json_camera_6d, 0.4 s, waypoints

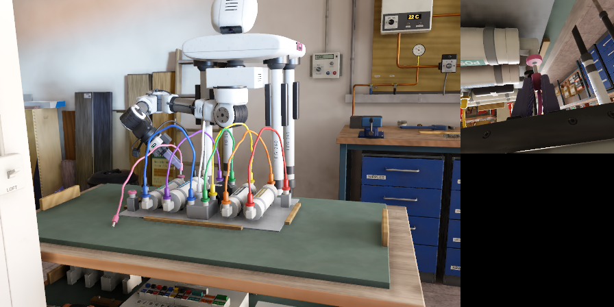R -183 38 1483, 69 71 15, -2 -19 98, 13. Base. Camera 429, -2 -98 -18
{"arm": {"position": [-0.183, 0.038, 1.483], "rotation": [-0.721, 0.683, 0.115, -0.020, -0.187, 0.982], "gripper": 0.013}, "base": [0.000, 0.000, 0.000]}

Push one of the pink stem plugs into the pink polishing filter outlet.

{"arm": {"position": [-0.183, 0.050, 1.486], "rotation": [-0.719, 0.685, 0.115, -0.019, -0.184, 0.983], "gripper": 0.000}, "base": [0.000, 0.000, 0.000]}
